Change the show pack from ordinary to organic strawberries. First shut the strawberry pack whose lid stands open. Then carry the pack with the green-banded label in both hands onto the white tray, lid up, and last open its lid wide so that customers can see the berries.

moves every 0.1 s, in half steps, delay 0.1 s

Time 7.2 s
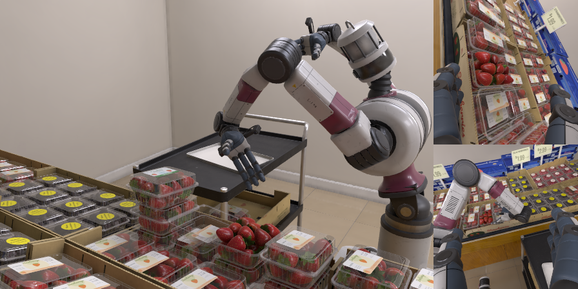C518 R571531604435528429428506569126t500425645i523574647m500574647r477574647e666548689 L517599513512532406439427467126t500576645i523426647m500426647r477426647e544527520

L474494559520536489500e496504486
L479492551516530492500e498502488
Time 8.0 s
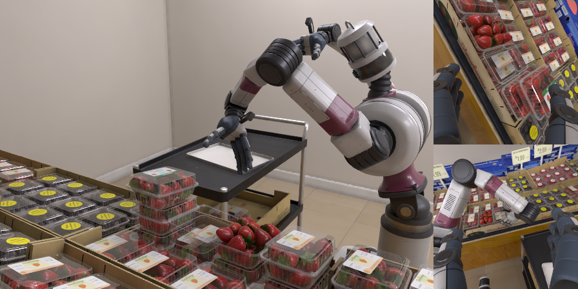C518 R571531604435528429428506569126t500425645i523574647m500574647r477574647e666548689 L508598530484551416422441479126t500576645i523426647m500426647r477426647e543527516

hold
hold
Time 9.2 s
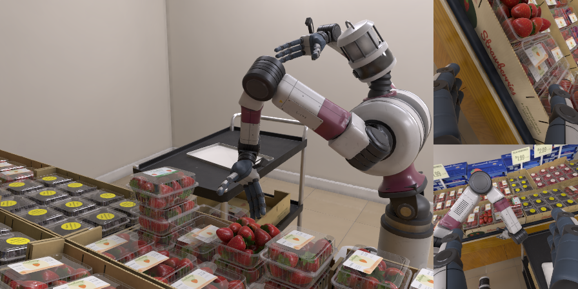C518 R571531604435528429428506569126t500425645i523574647m500574647r477574647e666548689 L518635522482551416423440480126t500576645i523426647m500426647r477426647e533541525

L483532478
L481520476
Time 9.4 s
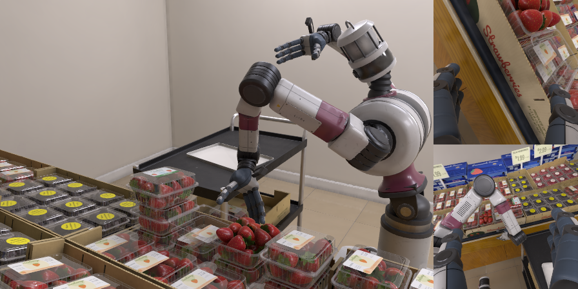C518 R572531604435528429428506569126t500425645i523574647m500574647r477574647e666548689 L518640520483551416423440480126t500576645i523426647m500426647r477426647e531544525

L481510476
L483500478500498500500
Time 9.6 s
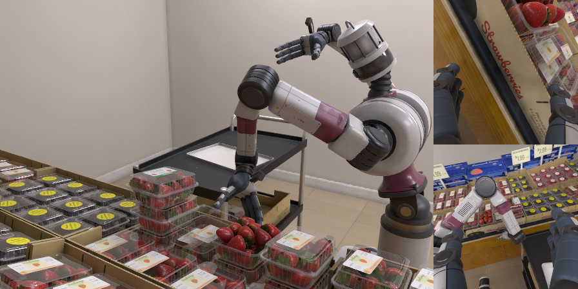C518 R571531604435528429428506569126t500425645i523574647m500574647r477574647e666548689 L515642517483551416422440480126t500576645i523426647m500426647r477426647e530545524

L490474494500486506500e503488480
L496448510500476514500e512478490
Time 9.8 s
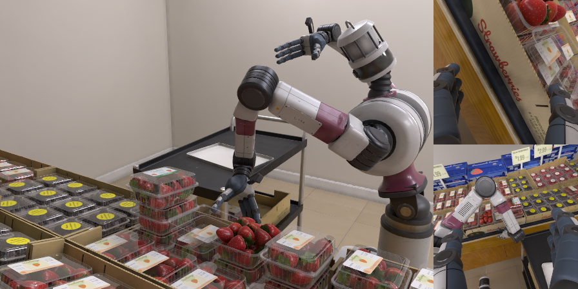C518 R572531604435528429428506569126t500425645i523574647m500574647r477574647e666548689 L514643515483551416423440479126t500576645i523426647m500426647r477426647e530545522

L502440512500470518500e516472492
L508446508500468518500
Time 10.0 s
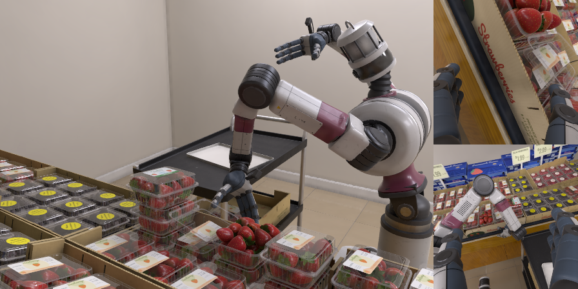C518 R571531604435528429428506569126t500425645i523574647m500574647r477574647e666548689 L513637516488551415428437473126t500576645i523426647m500426647r477426647e531543521

L512454502500468516500
L516458498500468516500
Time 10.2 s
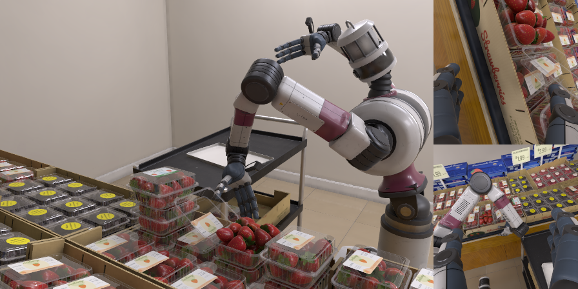C518 R572530604435528429428506569126t500425645i523574647m500574647r477574647e666548689 L514631517495550414436432464126t500576645i523426647m500426647r477426647e533540520

L520462491500468516500
L524468485500468516500
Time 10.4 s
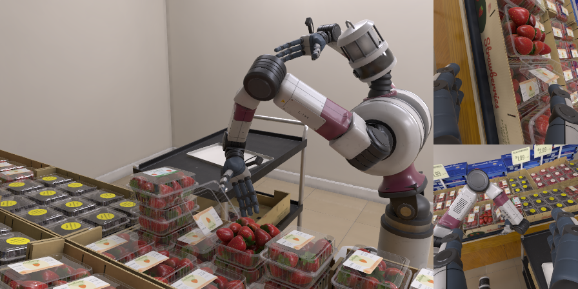C518 R571531604435528429428506569126t500425645i523574647m500574647r477574647e666548689 L516627517502550414444429457126t500575645i523426647m500426647r477426647e535537519

L527476479498468516500
L527482475498468516500e509486468
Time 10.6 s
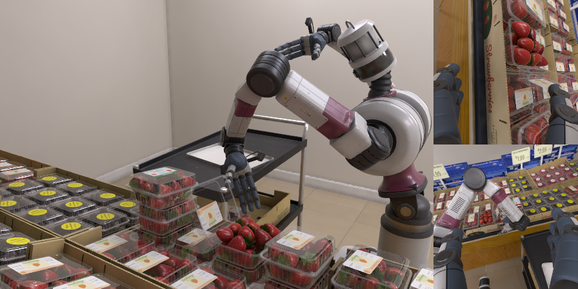C518 R572531604435528429428506569126t500425645i523574647m500574647r477574647e666548689 L519623515509551414454426451126t500575645i523426647m500426647r477426647e537535517

L527490473500468518500
L529496469502468518500
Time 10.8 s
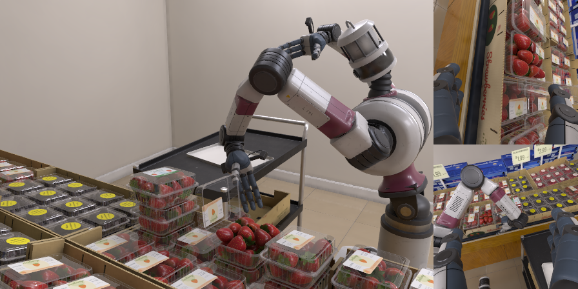C518 R572531604435528429428506569126t500425645i523574647m500574647r477574647e666548689 L522621513516551416465423447126t500575645i523426647m500426647r477426647e538533514

L533506465500470514500
L535514463500474512500
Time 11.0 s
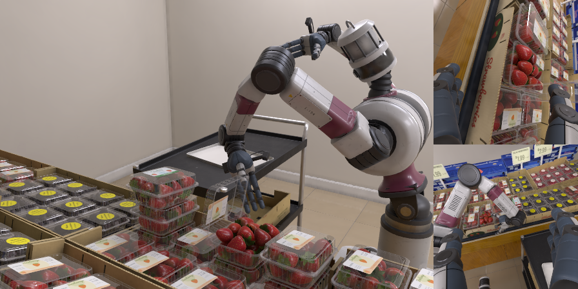C518 R572531604435528429428506569126t500425645i523574647m500574647r477574647e666548689 L525621510522553418477421443126t500575645i523426647m500426647r477426647e539532510

L539526461500482510500t500502499
L543534459500490506500e499506466
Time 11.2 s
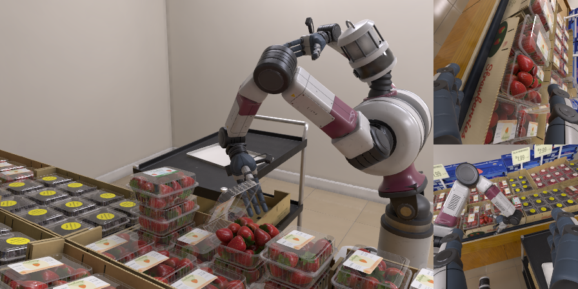C518 R571531604435528429428506569126t500425645i523574647m500574647r477574647e666548689 L529622506527554421487420441126t500574645i523426647m500426647r477426647e540531507

L541544461
L535544467502498500500t500503499
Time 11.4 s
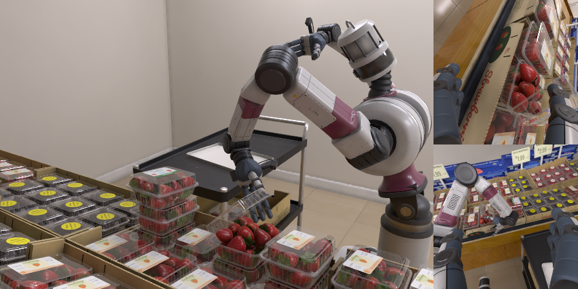C518 R572531604435528429428506569126t500425645i523574647m500574647r477574647e666548689 L534626502529555422492420441126t500574645i523426647m500426647r477426647e540531503

L522508489
L508470510
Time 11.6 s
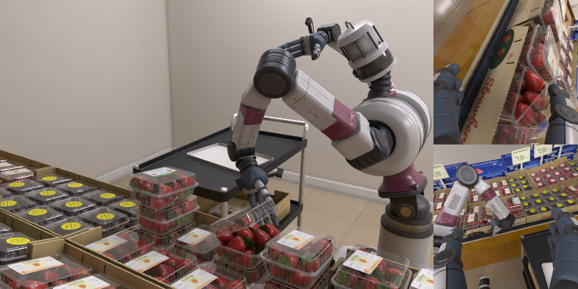C518 R571531604435528429428506569126t500425645i523574647m500574647r477574647e666548689 L538631498530555422492420441126t500575645i523426647m500426647r477426647e538533502

L494460500502500498500
L485474474502498496500t500499500
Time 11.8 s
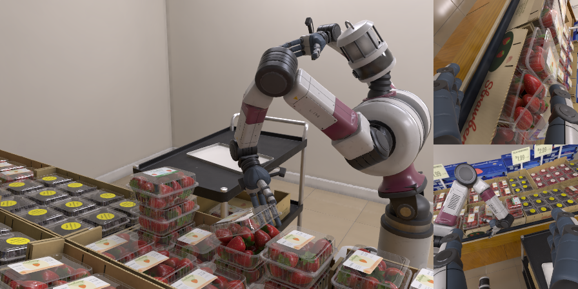C518 R572530604435528429428506569126t500425645i523574647m500574647r477574647e666548689 L539628499530555422492420440126t500577644i523426647m500426647r477426647e540531501

L485500454502496496500e505506454
L493522450502494496500e495520454
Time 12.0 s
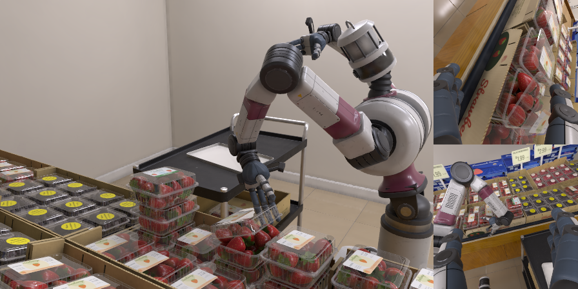C518 R572531604435528429428506569126t500425645i523574647m500574647r477574647e666548689 L538625497531556423492421439126t500577644i523426647m500426647r477426647e542529498

L505536460504494494500
L511542474504496494500
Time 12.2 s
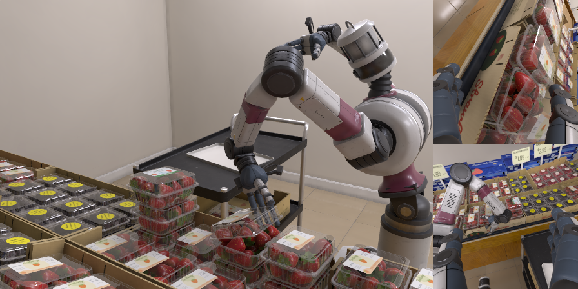C518 R572531604435528429428506569126t500425645i523574647m500574647r477574647e666548689 L537627491533556424492422438126t500576645i523426647m500426647r477426647e542532493

L510538486
L506530494
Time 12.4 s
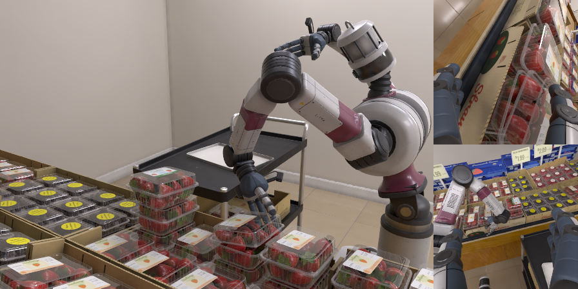C518 R571531604435528429428506569126t500425645i523574647m500574647r477574647e666548690 L538631488536556426491423437126t500576645i523426647m500426647r477426647e540534491

L502518500500500500500
Lt500498501
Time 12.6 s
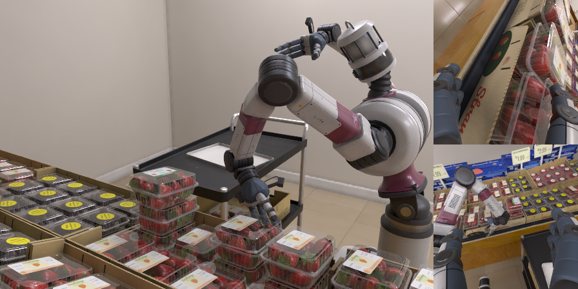C518 R572530604435528429428506569126t500425645i523574647m500574647r477574647e666548689 L539635487536556426491423437126t500577644i523426647m500426647r477426647e539536491

hold
hold
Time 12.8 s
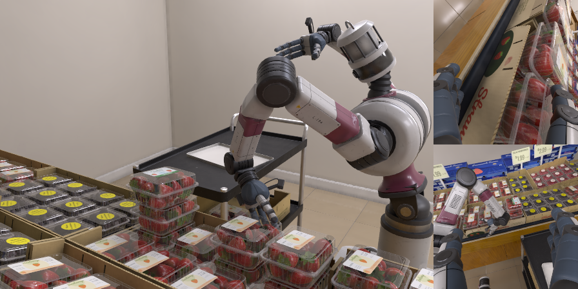C518 R572531604435528429428506569126t500425645i523574647m500574647r477574647e666548689 L539635487537556426491422437126t500578644i523426647m500426647r477426647e538537492

Re494508504 Lt500496502
Re478520509
Re470532511 Lt500495502
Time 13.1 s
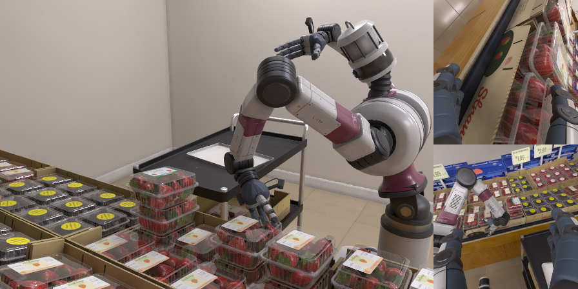C518 R572530604435528429428506569126t500425645i523574647m500574647r477574647e665549690 L539635487536556426491423437126t500578644i523426647m500426647r477426647e538536492

Re464536511 Lt500495502
Re462536509 Lt500495503
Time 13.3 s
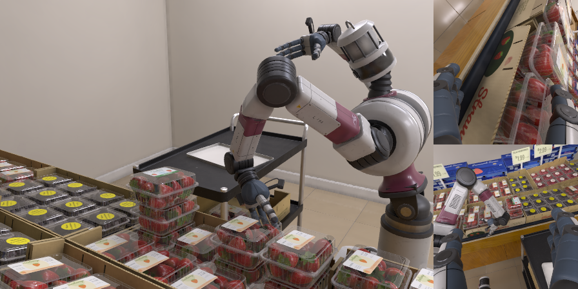C518 R572531604435528429428506569126t500425645i523574647m500574647r477574647e662552691 L539635487536556426491422437126t500578644i523426647m500426647r477426647e538537492

R496504494502500502500t500506500i500494500m500494500r500494500e466528505 L496492504t500494503
R482520484508498510500t500512500i500488500m500488500r500488500e474514501 L489472520502498500500
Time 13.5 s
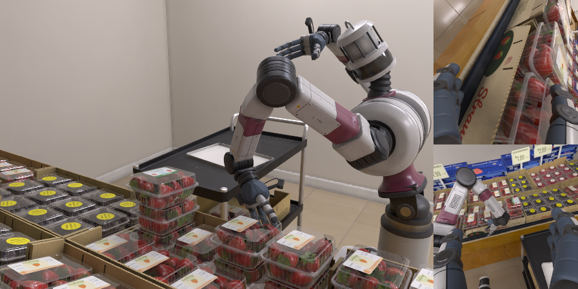C518 R572530604435528429428506569126t500425645i523574647m500574647r477574647e658556692 L539635488536556426491422437126t500577644i523426647m500426647r477426647e538536492

R467536471514496516500i500489500m500489500r500489500 L479450543504496502500t500495502
R455548459521494523500t500509499i500490499m500490499r500490499 L470438569506494506500t500500499e517472520
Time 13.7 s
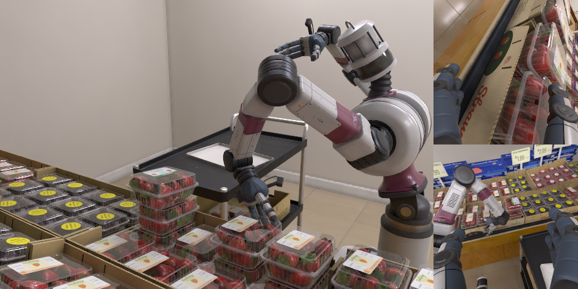C518 R570532602435528430427502569120t500430646i523568647m500568647r477568647e655558692 L538633489537556426492423437126t500574646i523426647m500426647r477426647e539535492

R449556453523494527500t500507499i500489499m500489499r500489499 L460434583508490510500t500502499e513476526
R445562453523494527500t500506500i500489500m500489500r500489500 L450434579512484514500t500503498e515478520
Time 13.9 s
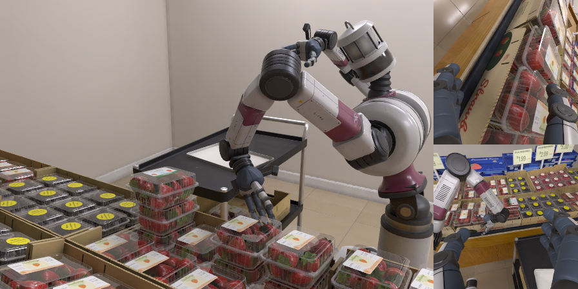C518 R565537598434528430426491567107t500436645i523561647m500561647r477561647e651557691 L535626496537559428495424435126t500572647i523426647m500426647r477426647e541532494

R443564453525494527500t500506500i500495500m500495500r500495500 L444438566514480516500t500503499e505500480
R445560451525494529500t500507500i500495500m500495500r500495500 L441440546517478520500e492532434
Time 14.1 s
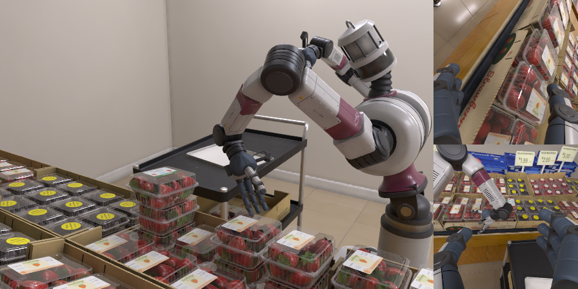C518 R559544593433527431426478564096t500440645i523554646m500554646r477554646e646557690 L529619505538564433502427432126t500574646i523426647m500426647r477426647e543529496

R447560449525494529500t500508500i500497500m500497500r500497500 L441444528519476522500e488546422
R447560451525494527500t500499500i500497500m500497500r500497500e441504474 L441446522521474523500e492538442
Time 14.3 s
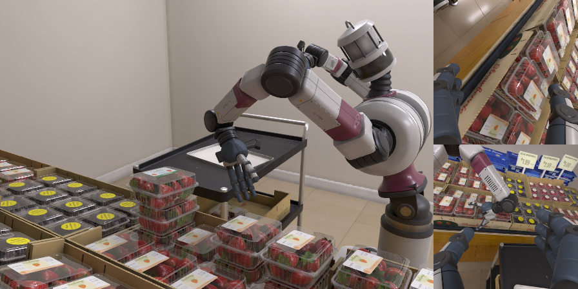C518 R553550588432526432428464559091t500443645i523552647m500552647r477552647e641557687 L523613511538570440512432428126t500575645i523426647m500426647r477426647e542532490

R445562455525494527500t500499500i500499500m500499500r500499500e435514472 L441448524519474524500e497526464
R443560455525496527500t500501500e431524470 L441448526519476522500e498514482
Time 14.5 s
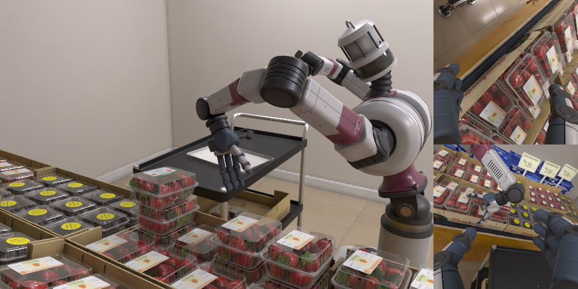C518 R548557583431525432431452553086t500446645i523550647m500550647r477550647e635557685 L517607514537578449525439424126t500576645i523426647m500426647r477426647e541536483

R445560451525496529500t500505500i500498500m500498500r500498500 L441448524519476522500e500506490
R447558451525494529500t500503499i500499500m500499500r500499500 L443446524519476524500e500498500
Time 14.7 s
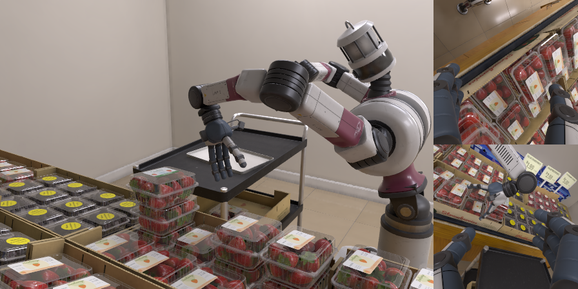C518 R541563578430524433435440547088t500444645i523549647m500549647r477549647e627560681 L510601517534584458536447423126t500576645i523426647m500426647r477426647e541538481

R445560453525494529500t500503500i500499500m500499500r500499500e433556464 L441450522519476524500e500498502
R443562455525494527500i500501500m500501500r500501500e435564462 L436454516519476524500e500500502
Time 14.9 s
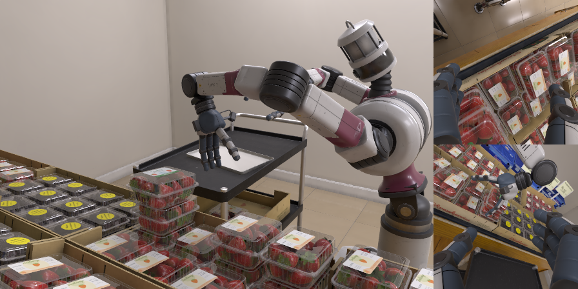C518 R536570572429523434441429539084t500447645i523549646m500549646r477549646e620564677 L504596519530590468548456424126t500576645i523426647m500426647r477426647e541538481

R443562453523494527500e439562458 L432462498519476522500e500504494
R447560451525494529500t500501500e447554455 L427470476519476524500e500512484
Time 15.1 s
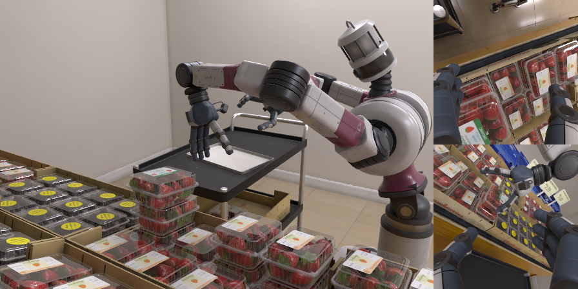C518 R529576567428522434448420531083t500448645i523549646m500549646r477549646e613570673 L497591522525594477558466426126t500576645i523426647m500426647r477426647e541538481

R447560451525496529500e451550451 L423480458519476524500e499518476
R445560451525496527500e455550449 L419486446519476524500
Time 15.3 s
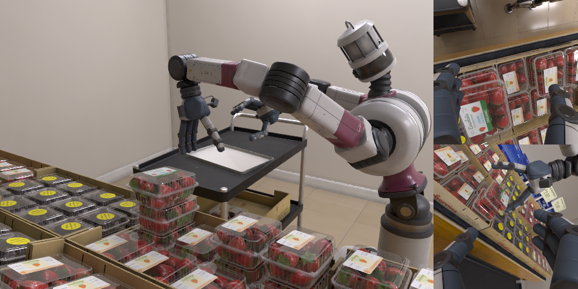C518 R523583562428520434456413522083t500448645i523549647m500549647r477549647e607576668 L489587520519597485567476429126t500576645i523426647m500426647r477426647e541539480

R445560453525494527500e459564447 L420490444519478522500
R445560453525494529500e462580443 L433492452515482520500
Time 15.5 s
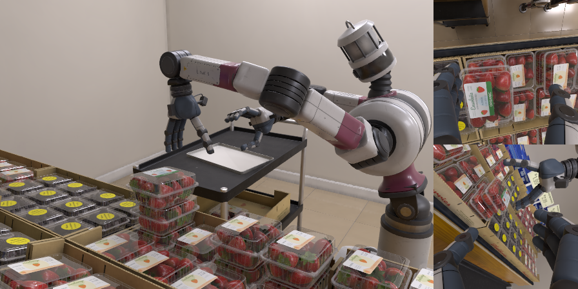C518 R517589557427518434465407513083t500449645i523549647m500549647r477549647e602581663 L480586514512599494575487435126t500576645i523426647m500426647r477426647e541541477

R449558457523494527500e470582443 L453496467508488514500
R457548463519496522500e479566451 L478498485504494508500
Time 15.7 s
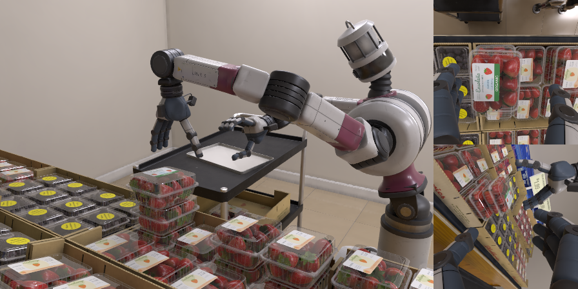C518 R511596552427517434475403503083t500449645i523549647m500549647r477549647e598589657 L473585509505600501580496440126t500576645i523426647m500426647r477426647e540543476

R469532475512498516500e487544462
R486516488 L500500500
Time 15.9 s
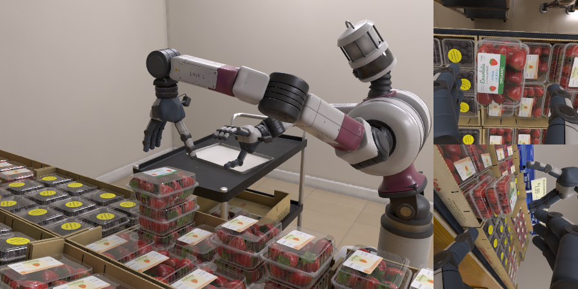C518 R507601548427515434484401495083t500449645i523549647m500549647r477549647e595596651 L470585507502600503581500442126t500576645i523426647m500426647r477426647e540543475

R496504498502500502500 L500500500
hold
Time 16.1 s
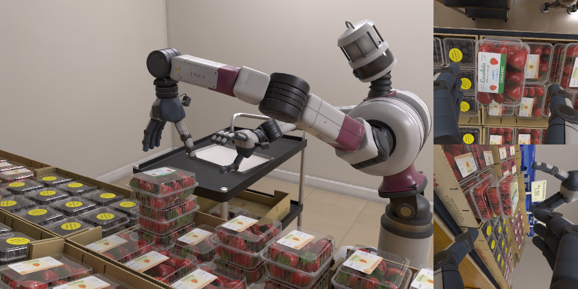C518 R505603546426514434487401493083t500449645i523549647m500549647r477549647e595599649 L470584507502600503581500442126t500576645i523426647m500426647r477426647e540543475

hold
R492502494t500494500i500507500m500507500r500507500 L490518494504502496500
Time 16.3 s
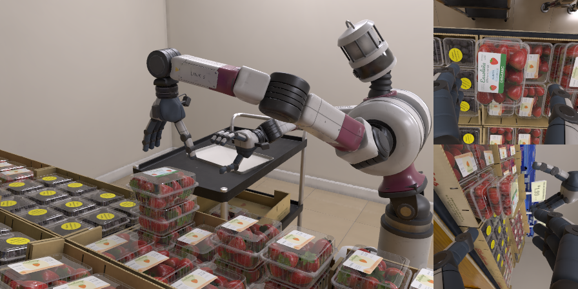C518 R505603546426515434487401492083t500449645i523549647m500549647r477549647e594598649 L470584507502600503581500442126t500576645i523426647m500426647r477426647e540543475

R484502486t500491500i500509500m500509500r500509500e491514478 L480538489510502492500
R473506477500502500500 L472560483514502490500
